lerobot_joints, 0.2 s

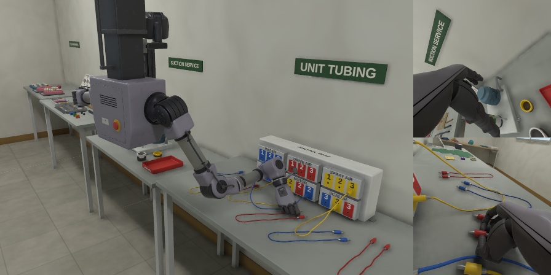R joints 15 20 75 -19 -99 138, 450 -555 -3, 32 -25 -91, -75 -66 -8, 1, tips 15 34 107, 22 56 108, 5 44 68, -11 40 60, -27 37 55. L joints -2 81 132 36 -77 46, 470 483 299, 9 34 -94, -98 -12 -14, 96, tips 15 12 123, 26 -105 124, 5 -106 125, -16 -106 122, -40 -102 103. Torso joints 460. Base. Camera -694 -1105 730, 69 66 -31, 69 -72 1
{"right_j1.pos": 15.2, "right_j2.pos": 20.0, "right_j3.pos": 75.5, "right_j4.pos": -19.3, "right_j5.pos": -99.4, "right_j6.pos": 138.5, "right_grip.pos": 1, "right_thumb_x.pos": 15.4, "right_thumb_y.pos": 34.3, "right_thumb_z.pos": 107.3, "right_index_x.pos": 21.7, "right_index_y.pos": 56.3, "right_index_z.pos": 108.4, "right_middle_x.pos": 5.0, "right_middle_y.pos": 43.8, "right_middle_z.pos": 68.1, "right_ring_x.pos": -11.5, "right_ring_y.pos": 40.3, "right_ring_z.pos": 59.9, "right_little_x.pos": -27.1, "right_little_y.pos": 37.4, "right_little_z.pos": 55.0, "left_j1.pos": -1.9, "left_j2.pos": 80.8, "left_j3.pos": 131.5, "left_j4.pos": 36.4, "left_j5.pos": -77.2, "left_j6.pos": 46.5, "left_grip.pos": 100, "left_thumb_x.pos": 15.0, "left_thumb_y.pos": 12.0, "left_thumb_z.pos": 123.1, "left_index_x.pos": 25.9, "left_index_y.pos": -105.4, "left_index_z.pos": 124.4, "left_middle_x.pos": 5.0, "left_middle_y.pos": -106.2, "left_middle_z.pos": 125.3, "left_ring_x.pos": -16.1, "left_ring_y.pos": -106.3, "left_ring_z.pos": 121.7, "left_little_x.pos": -39.7, "left_little_y.pos": -102.0, "left_little_z.pos": 103.2, "t1.pos": 460.3, "forward.pos": 0.0, "left.pos": 0.0, "turn_left.pos": 0.0}

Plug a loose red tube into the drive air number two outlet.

{"right_j1.pos": 14.4, "right_j2.pos": 20.2, "right_j3.pos": 78.4, "right_j4.pos": -19.0, "right_j5.pos": -101.5, "right_j6.pos": 137.9, "right_grip.pos": 0, "right_thumb_x.pos": 17.2, "right_thumb_y.pos": 43.9, "right_thumb_z.pos": 103.5, "right_index_x.pos": 20.8, "right_index_y.pos": 47.5, "right_index_z.pos": 104.1, "right_middle_x.pos": 5.0, "right_middle_y.pos": 43.8, "right_middle_z.pos": 65.1, "right_ring_x.pos": -11.5, "right_ring_y.pos": 41.3, "right_ring_z.pos": 56.9, "right_little_x.pos": -27.1, "right_little_y.pos": 38.4, "right_little_z.pos": 53.0, "left_j1.pos": -1.8, "left_j2.pos": 80.6, "left_j3.pos": 131.5, "left_j4.pos": 36.3, "left_j5.pos": -77.4, "left_j6.pos": 46.3, "left_grip.pos": 100, "left_thumb_x.pos": 15.0, "left_thumb_y.pos": 12.0, "left_thumb_z.pos": 123.1, "left_index_x.pos": 25.9, "left_index_y.pos": -105.4, "left_index_z.pos": 124.4, "left_middle_x.pos": 5.0, "left_middle_y.pos": -106.2, "left_middle_z.pos": 125.3, "left_ring_x.pos": -16.1, "left_ring_y.pos": -106.3, "left_ring_z.pos": 121.7, "left_little_x.pos": -39.7, "left_little_y.pos": -102.0, "left_little_z.pos": 103.2, "t1.pos": 460.2, "forward.pos": 0.0, "left.pos": 0.0, "turn_left.pos": 0.0}
